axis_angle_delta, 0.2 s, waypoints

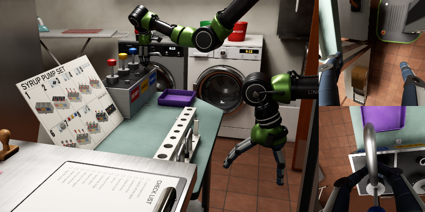R 632 -484 970, -1 -3 -100, 6 100 -3, 0, tips 0 -11 145, 12 -4 140, -12 14 147. L 130 218 846, 25 0 -97, -97 3 -25, 126, tips 0 75 145, 12 -74 147, -12 -74 147. Base. Camera 181 1076 1340, 23 -91 -34, -97 -24 -1

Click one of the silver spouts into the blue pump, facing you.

right position: 0.0 0.1 0.0; thumb: 0.0 1.2 -0.5; index: 0.0 -0.1 0.0; middle: 0.0 -2.0 -0.9
left position: 0.0 0.0 0.0; rotation: -0.59 -0.81 -0.01 0.1; index: 0.0 0.0 0.0; middle: 0.0 0.0 0.0
base: 0.0 0.0 0.0
